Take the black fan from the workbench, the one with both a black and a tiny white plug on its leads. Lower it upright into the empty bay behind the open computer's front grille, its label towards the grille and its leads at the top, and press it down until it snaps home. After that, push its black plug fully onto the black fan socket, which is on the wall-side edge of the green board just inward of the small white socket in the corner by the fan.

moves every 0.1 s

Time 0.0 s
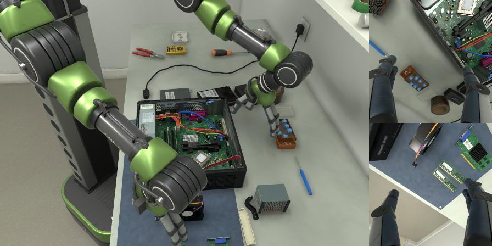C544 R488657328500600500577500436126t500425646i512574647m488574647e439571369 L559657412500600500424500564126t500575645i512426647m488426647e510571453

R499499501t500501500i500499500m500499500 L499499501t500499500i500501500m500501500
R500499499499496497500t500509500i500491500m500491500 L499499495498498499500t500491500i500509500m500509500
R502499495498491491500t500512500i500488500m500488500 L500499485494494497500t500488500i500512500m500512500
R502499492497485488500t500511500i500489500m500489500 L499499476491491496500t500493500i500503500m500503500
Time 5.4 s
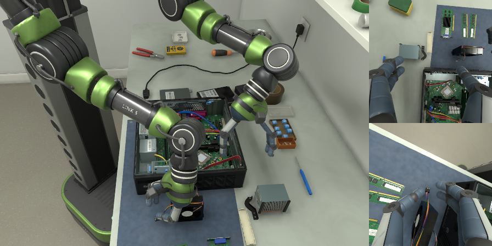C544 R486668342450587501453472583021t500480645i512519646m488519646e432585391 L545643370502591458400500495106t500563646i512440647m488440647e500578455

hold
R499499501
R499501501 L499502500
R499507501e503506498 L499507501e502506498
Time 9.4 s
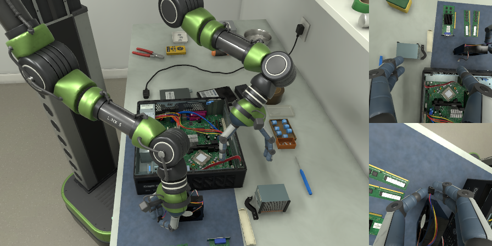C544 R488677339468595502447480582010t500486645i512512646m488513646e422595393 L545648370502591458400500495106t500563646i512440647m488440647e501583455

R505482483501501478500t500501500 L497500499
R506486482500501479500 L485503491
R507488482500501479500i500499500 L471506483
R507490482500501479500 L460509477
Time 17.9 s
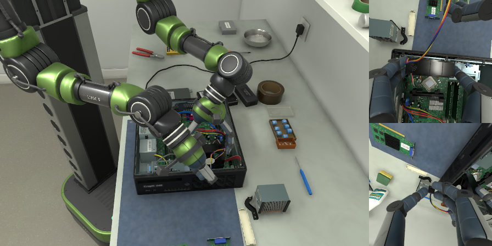C544 R518649353542591505448519583009t500487645i512511646m488513646e408600402 L522657381504591458400500491082t500549645i512450647m488450647e481597472

R499527501 L500527501
R499524501 L499524502
R498522502 L498521502
R498517504 L498517503
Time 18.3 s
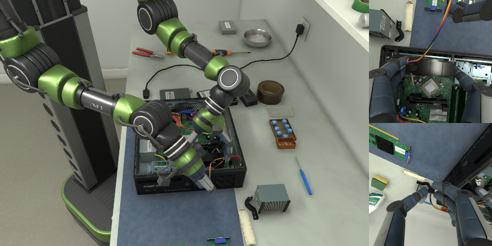C544 R518658353542591505448519583009t500487645i512511646m488513646e408600402 L522667382504591458400500491082t500549645i512450647m488450647e482596470

R498512505 L498512505
R498509505 L498509505
R498509504 L498508504
R498509502 L498508502
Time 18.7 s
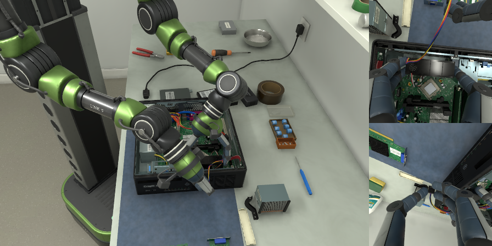C544 R518662354542591505448519583009t500487645i512511646m488513646e408600403 L522670383504591458400500491082t500549645i512450647m488450647e482597471

R498509501 L498508501
R499508500 L499507501
R499507500 L499507501
R499507500 L499510502
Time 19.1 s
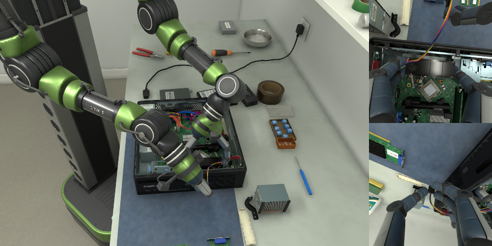C544 R518666355542591505448519583009t500487645i512511646m488513646e409600402 L521673383504590458400500491082t500549645i512450647m488450647e482596470

R499507500 L498512501
R500505500
L498511501501500500500i500526498m500526498
hold
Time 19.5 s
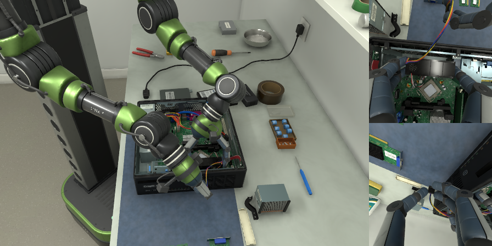C544 R517668355542591505448519583009t500487645i512511646m488513646e409600402 L521673383505590457400501491082t500549645i512451646m488451646e483596470

Lt500468495
hold
Lt500469496i500525498m500525498
Lt500470496i500524498m500524498
hold
Lt500471497m500523499
R501500499 Lt500472497i500523499
Lt500473498i500522499m500522499
R501500499
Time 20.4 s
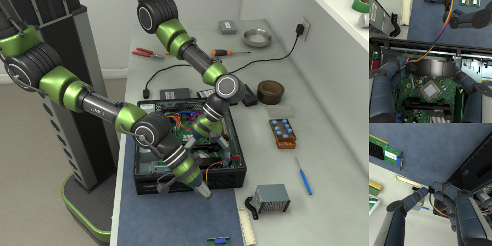C544 R517668355542591505448519583009t500487645i512511646m488513646e409600402 L521673383505590457400501491082t500549644i512451646m488451646e483596470

hold
hold
R500497499 L498507501
R500493499 L498503501
R500490499 L498500501t500474498i500521499m500521499
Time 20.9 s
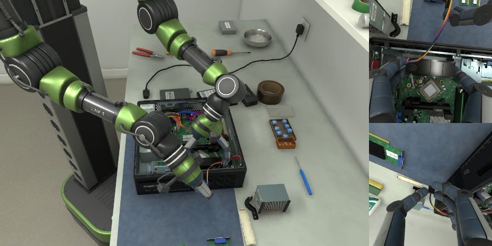C544 R518667354542591505448519583009t500487645i512511646m488513646e409600402 L521673383505590458400501491082t500550644i512451646m488451646e482596470

R500490500 L498497501
R499492501 L498497501
hold
Lt500472497i500522499m500522499
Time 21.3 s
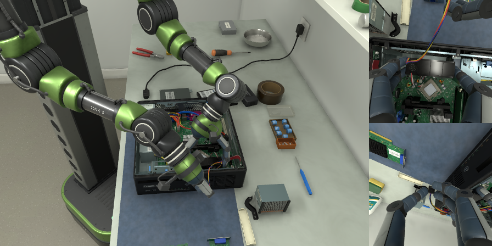C544 R518664354542591505448519583009t500487645i512511646m488513646e408600402 L521673383505591458400501491082t500549645i512450646m488450646e482597471

R499499501
L499497500t500471496i500524498m500524498
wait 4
R498499501
hold
R498499501
R498499501
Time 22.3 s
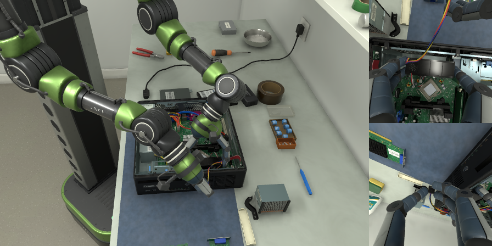C544 R518664354542591505448519583009t500487645i512511646m488513646e408600402 L521673383505591458400501491082t500549645i512450647m488450646e482597471

L499497501
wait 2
L499498501t500485500i500513500m500513500
Lt500499500i500500501m500500501
Lt500501500i500498500m500498500
Lt500502500i500497500m500497500
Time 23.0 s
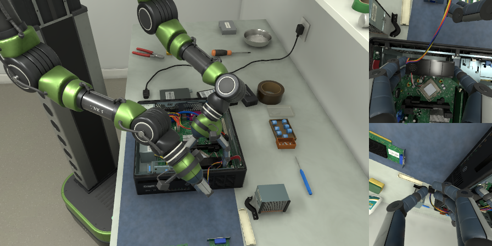C544 R518664354542591505448519583009t500487645i512511646m488513646e408600403 L521672383505591458400501491085t500551645i512448647m488448647e482597471

Lt500503500i500497500m500497500
Lt500509500i500493500m500493500
L499500501t500511500i500492500m500493500
Lt500507501i500495500
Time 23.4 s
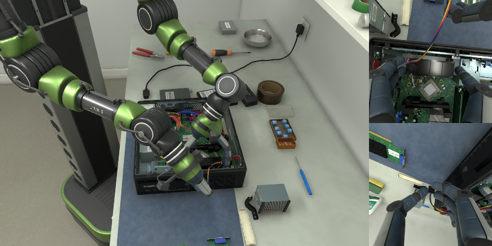C544 R517664354542591505448519583009t500487645i512511646m488513646e408600402 L521672383504591458400501491099t500558645i512442647m488442647e482596471

hold
hold
L499492501
L499479501
L501468501
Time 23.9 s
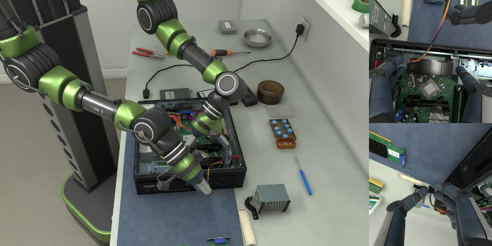C544 R518664354542591505448519583009t500487645i512511646m488513646e408600402 L521670383504591458400500491104t500561646i512440647m488440647e481597471

L505464501
R495497507 L515467502500500499500
R488493518 L528472502500500497500
R482490528 L541477503500500494500
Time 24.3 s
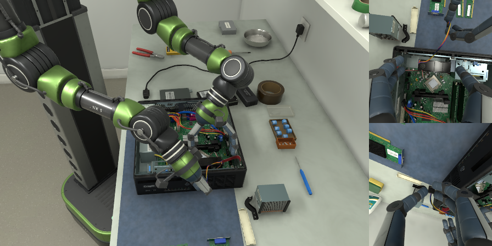C544 R517664356542591505448519583009t500487645i512511646m488513646e406601404 L524659383505591458400501491104t500561646i512440647m488440647e482597472

R479488533 L549480505501500493500
R481490535 L553482505501500493500
R485493537 L554482505501500493500
R490496539 L555483505501500493500
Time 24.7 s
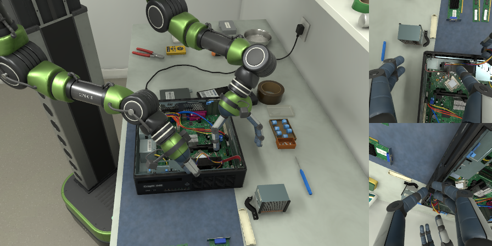C544 R509660369542591505448519583009t500486645i512511646m488513646e396602409 L544652385513590458401510491104t500561646i512440647m488440647e491593468

R495498541 L555483505501500493500
R500500541500500501500 L555483505501500493500
R506502539499501501500 L555482505501500493500
R513503536497501503500 L544485504500500494500
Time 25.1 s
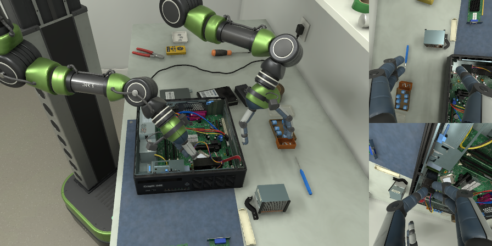C544 R509660381541591505448519583008t500486645i512511646m488513646e392603411 L562647386519589459402517491104t500561646i512440647m488440647e502586463

R520504534496502504500 L525490503
R526505531496502505500 L509496502
R529506528496502505500
R532506522496501504500
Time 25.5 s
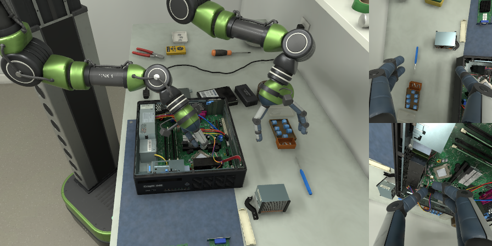C544 R517662394536593499449521584008t500486645i512511646m488513646e402602411 L572644387523588459403521491104t500561646i512440647m488440647e506583462

R535507516 L498499500
R535509510
R532510506499500500500
R526512503498501500500
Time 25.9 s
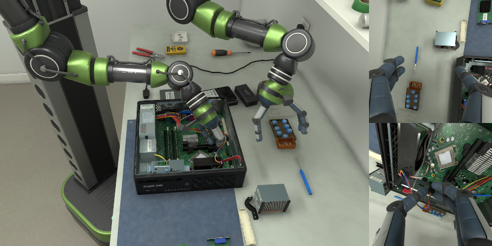C544 R530666398534594496449522583008t500486645i512511646m488513646e417598413 L571644387523588459403521491104t500561646i512440647m488440647e506583462

R521514502496501500500m500499499
R517515501495502500500
R515515501495502500500m500499500
R512512500496502500500
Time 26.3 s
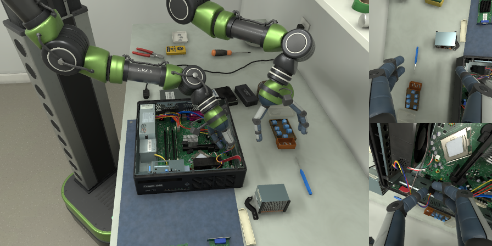C544 R537670398534594491451526583009t500486645i512511646m488513646e428594414 L571644387523588459403521491104t500561646i512440647m488440647e506583462

R507507500
R502502500499500500500m500499500
Rt500501500m500499500
Rt500500501i500501500m500501500
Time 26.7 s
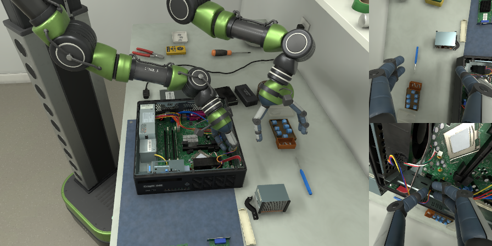C544 R539673398533593488452528583007t500487645i512511646m488511646e432592415 L571644387523588459403521491104t500561646i512440647m488440647e506583462

Rt500501500i500499500m500499500
Rt500499501i500501501m500501501
hold
hold
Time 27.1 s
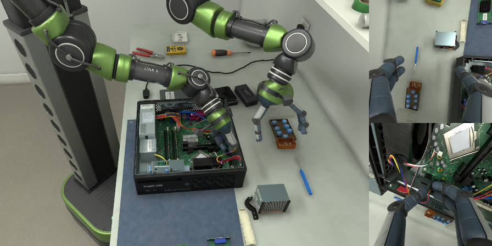C544 R539673398534593488451528583008t500487646i512512646m488512647e432592415 L571644387523588459403521491104t500561646i512440647m488440647e506583462

hold
hold
R498499500
hold
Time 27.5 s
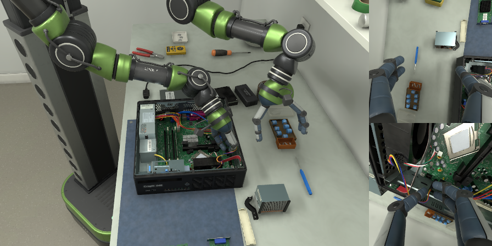C544 R539673398533593488451528583009t500486646i512513647m488512647e432592415 L571644387523588459403521491104t500561646i512440647m488440647e506583462

hold
hold
R498498503
R497496506
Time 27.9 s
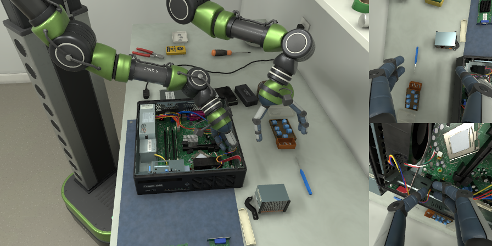C544 R539673399533593488451528583009t500486646i512513647m488512647e432592415 L571644387523588459403521491104t500561646i512440647m488440647e506583462

R497495508
hold
R498497503
hold
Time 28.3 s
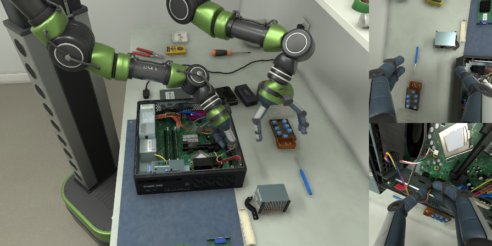C544 R539672401533593488452528583009t500486646i512513647m488512647e431593415 L571644387523588459403521491104t500561646i512440647m488440647e506583462

hold
hold
R497497504
R496495508
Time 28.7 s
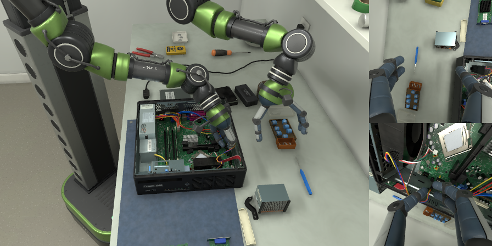C544 R538671401533593488451528583009t500486646i512513647m488512647e431593415 L571644387523588459403521491104t500561646i512440647m488440647e506583462

R495493511
R495493511
R495493511
R495494511t500500499
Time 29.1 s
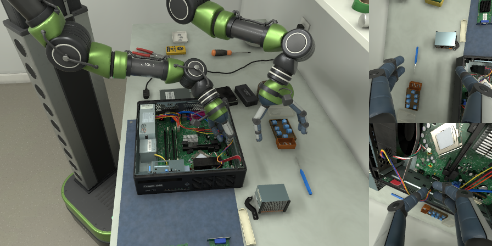C544 R537669405533593488451528583009t500486646i512513647m488512647e428594416 L571644387523588459403521491104t500561646i512440647m488440647e506583462

R497495508
hold
R499498501
hold
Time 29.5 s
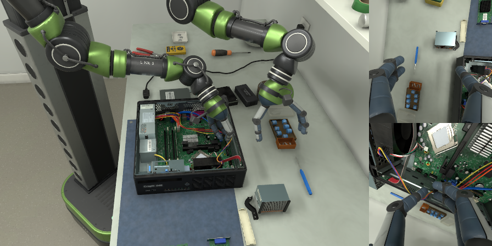C544 R537668407533593488451528583009t500486645i512513647m488512647e428594417 L571644387523588459403521491104t500561646i512440647m488440647e506583462

hold
hold
R495499501 L487504500505497505500t500502500i500497500m500497500
R492499503t500501501 L475510500509494511500
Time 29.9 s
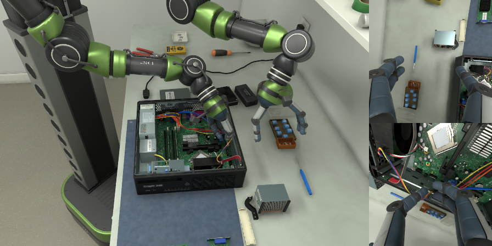C544 R536668407533593488452528583009t500486645i512513647m488512647e427594417 L571644387522589460402520491105t500562646i512440647m488440647e506583462

R489499504 L466514500512491515500m500498500
R489499503 L465515500513491516500
R489500503 L465515500514491516500
R489499503 L466515500514491516500
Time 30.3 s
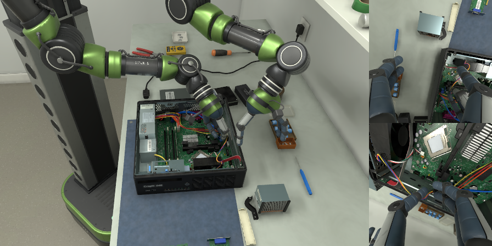C544 R533668408534593488452528583009t500487646i512513647m488512647e424596417 L557651387506598479402501481108t500563646i512438647m488438647e506582458

R489500503 L466515500513491515500
R489499503 L466515500512491515500
Rt500500499 L469516502510493512500
R495499501 L472516502508495509500
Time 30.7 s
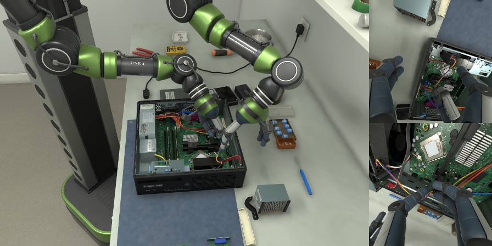C544 R530668409534593488451528583009t500487646i512513647m488512647e420597417 L546657388490599493405489470108t500563646i512438647m488438647e507578453

L476518505504497505500
L479517505
L486512504
L493505502500500500500
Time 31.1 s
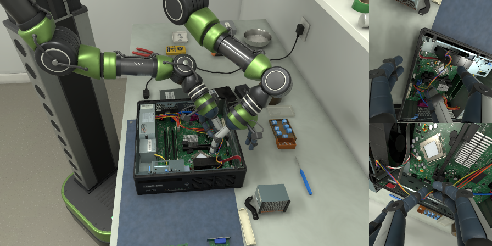C544 R530668409533593488451528583009t500487645i512513647m488512647e420597417 L540662389487599495406486468108t500563646i512438647m488438647e504580454

hold
hold
hold
L498503500
R498499501 L498507501
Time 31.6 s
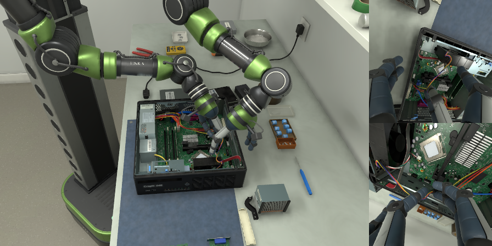C544 R530668409533593488451528583009t500487645i512513647m488512647e420597417 L540662389487599495406486468108t500563646i512438647m488438647e504580454

R494499501 L498511501
R490499501 L499512500
R487500501 L499512500
R486500501 L499511500
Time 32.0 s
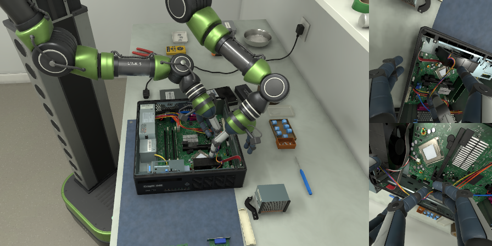C544 R527668409533593488451528583009t500487645i512513647m488512647e417598417 L539667389487599495406486468108t500563646i512438647m488438647e506577452

R486500501 L499507500
R486499501
R486499500
R486499499 L498499501
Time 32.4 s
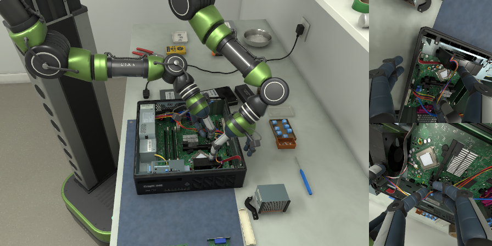C544 R523668410534593488451528583009t500487645i512513647m488512647e413600416 L540669389487599495406486468109t500563646i512438647m488438647e508575450

R486499498
R486500498 L498499501
R486499497
R487500497
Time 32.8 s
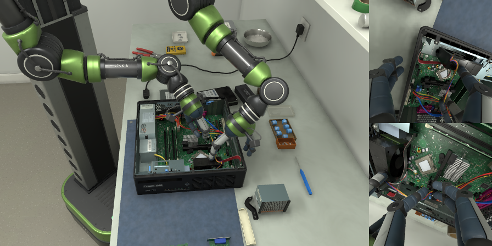C544 R519668409533593488451528583009t500487645i512513647m488512647e408601415 L540669389487599495406486468109t500563646i512438647m488438647e508575450

R491499498
hold
hold
hold
R495500499 Lt500500499
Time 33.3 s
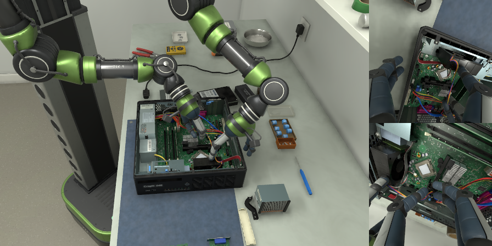C544 R516668408534593488451528583009t500487645i512513647m488512647e406601415 L540669389487599495406486468109t500563646i512438647m488438647e508575450

R491499497
R488499496
R488499495
R488500495
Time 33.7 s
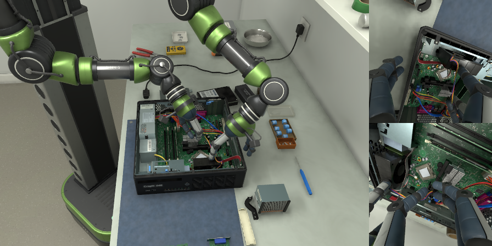C544 R513668407534593488451528583009t500487645i512513647m488512647e402602414 L540669389487599495406486468109t500563645i512438647m488438647e508575450

R488500495 Lt500500501
R488499495
R489500494
R493499496
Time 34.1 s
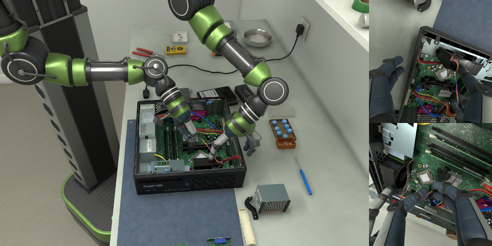C544 R509668405534593488451528583009t500487645i512513647m488512647e398602413 L540669389487599495406486468109t500564646i512438647m488438647e508575450

hold
Rt500500501
hold
hold
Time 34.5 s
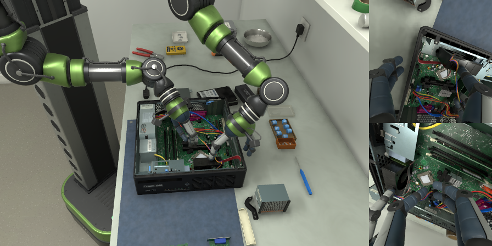C544 R508668404534593488451528583009t500486646i512513647m488512647e397602413 L539669389487599495406486468109t500564646i512438647m488438647e508575450

hold
Rt500500499
hold
hold
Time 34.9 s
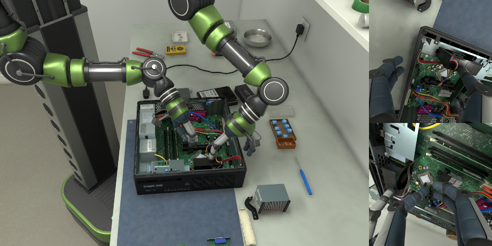C544 R508668404533593488451528583009t500487645i512513647m488512647e397602413 L540669389487599495406486468109t500564646i512438647m488438647e508575450

hold
hold
hold
hold
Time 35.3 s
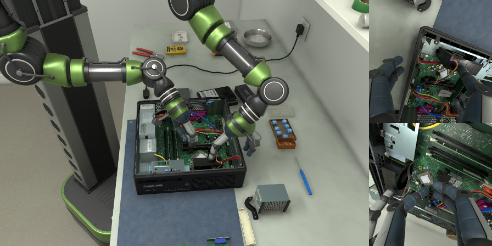C544 R508668404534593488451528583009t500486645i512513647m488512647e397602413 L540669389487599495406486468109t500564646i512438647m488438647e508575450

hold
hold
R497499502501506499500t500493500i500507500m500507500 L499491501
R495499503502512499500 L498482501t500496500i500503500m500504500
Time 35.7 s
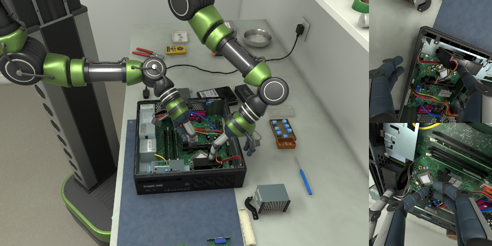C544 R508668404534593488453528584011t500485645i512514647m488513647e397602413 L540669389487599495406486468109t500564646i512438647m488438647e508576450

R494498505502516499500 L498476501t500489500i500511500m500511500
R494498506502517499500 L497478502500501499500t500489500m500511500
R495498506502517499500 L495486504500506498500t500489500i500511500m500511500
R496498505502518499500 L493494506501510497500t500489500i500511500m500511500
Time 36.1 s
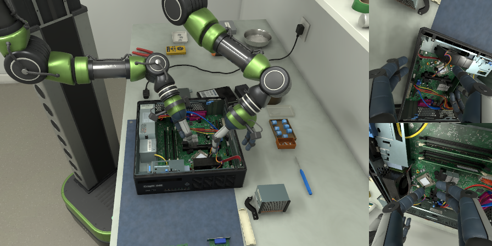C544 R506668406532593484471526592023t500480645i512519647m488519647e400602414 L539661389488599495406487470087t500552646i512448647m488449647e503581454

R495498505502518499500 L491500507501513496500t500489500i500511500m500512500
R494498505503518499500 L490502507501514496500t500489500i500511500m500512500
R495498505503517499500 L489504508501515496500t500489500i500511500m500512500
R494498505503517499500 L489503508500515496500t500488500i500512500m500512500
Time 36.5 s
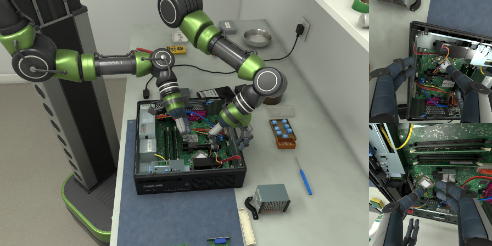C544 R505667408530593480492523597023t500480645i512519647m488519647e405601416 L536662392492600498401492486060t500539646i512461647m488463647e500583455

R495498505502517499500 L490503508500515495500t500488500i500512500m500511500
R495498505502517499500 L490503508500514495500t500495499i500504499m500504499
R495498505502517500500 L490504508501514495500t500485496i500512497m500512497
R495498505502516500500 L490503508501514496500t500496499i500503499m500503499
